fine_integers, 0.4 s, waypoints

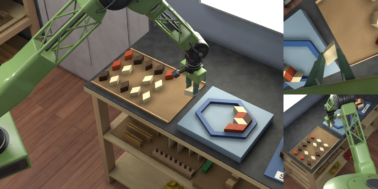R 904 -90 105, 0 0 -100, -18 98 0, 31. Base. Camera 121 -1264 1485, 30 64 -70, 89 -46 -4
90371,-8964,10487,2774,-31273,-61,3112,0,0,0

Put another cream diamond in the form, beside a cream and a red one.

94190,-18583,10394,-4174,-31162,-22,2137,-7,15,2
